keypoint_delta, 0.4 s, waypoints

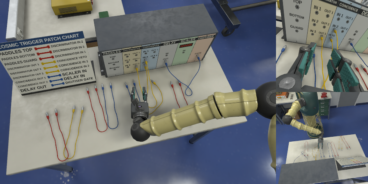R 23 867 415, -3 34 94, 100 0 3, 40. Camera 989, 2 90 44, 100 -2 0

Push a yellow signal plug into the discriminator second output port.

R349525450515501504515500496
